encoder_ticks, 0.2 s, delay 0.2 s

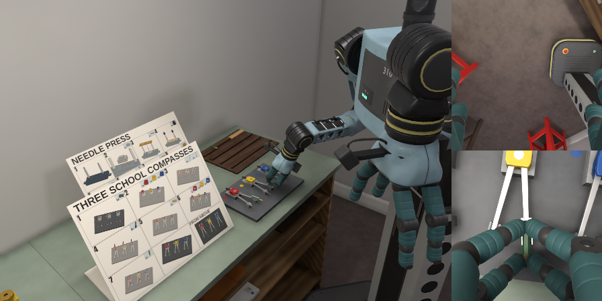R joints -30 11 -16 128 -18 -86 153, 308 -235 55, 27 -26 -93, -69 -72 0, 0, tips 19 -8 131, 19 5 131, -19 7 131, -19 -8 132. L joints 20 120 -6 105 -59 97 -80, 351 449 468, 0 0 -100, 0 -100 0, 112, tips 19 66 131, 19 -66 131, -19 -66 131, -19 66 131. Torso joints 794. Base. Camera 622 794 814, -12 -85 -51, -98 17 -5
1711,2175,1863,3503,1841,1067,3787,0,19,-8,131,19,5,131,-19,7,131,-19,-8,132,2274,3411,1979,3240,1381,3153,1137,112,19,66,131,19,-66,131,-19,-66,131,-19,66,131,794,0,0,2048

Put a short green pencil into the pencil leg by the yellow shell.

1710,2175,1864,3499,1840,1070,3787,0,19,-5,129,19,2,129,-19,1,128,-19,-3,129,2274,3411,1979,3240,1381,3154,1137,112,19,66,131,19,-66,131,-19,-66,131,-19,66,131,794,0,0,2048
